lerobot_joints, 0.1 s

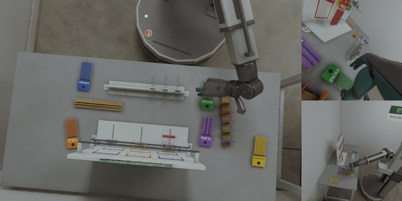R joints -38 73 102 147 92 -66, 520 233 797, -8 -3 -100, 28 -96 0, 69, tips 15 5 123, 24 89 123, 6 89 123, -9 31 78, -18 32 70. Torso joints 668. Base. Camera 757 50 2066, -9 -3 -99, -34 94 0
{"j1.pos": -37.7, "j2.pos": 73.0, "j3.pos": 101.6, "j4.pos": 147.3, "j5.pos": 92.0, "j6.pos": -65.7, "grip.pos": 74, "thumb_x.pos": 15.2, "thumb_y.pos": 5.3, "thumb_z.pos": 122.6, "index_x.pos": 24.1, "index_y.pos": 89.5, "index_z.pos": 122.8, "middle_x.pos": 6.4, "middle_y.pos": 89.3, "middle_z.pos": 123.2, "ring_x.pos": -8.6, "ring_y.pos": 31.5, "ring_z.pos": 78.3, "little_x.pos": -18.4, "little_y.pos": 31.7, "little_z.pos": 70.3, "t1.pos": 667.8, "forward.pos": 0.0, "left.pos": 0.0, "turn_left.pos": 0.0}

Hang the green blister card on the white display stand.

{"j1.pos": -37.5, "j2.pos": 72.7, "j3.pos": 102.6, "j4.pos": 147.7, "j5.pos": 91.5, "j6.pos": -65.7, "grip.pos": 75, "thumb_x.pos": 15.3, "thumb_y.pos": 5.4, "thumb_z.pos": 122.6, "index_x.pos": 24.1, "index_y.pos": 89.5, "index_z.pos": 123.0, "middle_x.pos": 6.4, "middle_y.pos": 89.5, "middle_z.pos": 123.2, "ring_x.pos": -8.6, "ring_y.pos": 31.3, "ring_z.pos": 78.0, "little_x.pos": -18.2, "little_y.pos": 31.9, "little_z.pos": 70.7, "t1.pos": 667.8, "forward.pos": 0.1, "left.pos": 0.0, "turn_left.pos": 0.0}
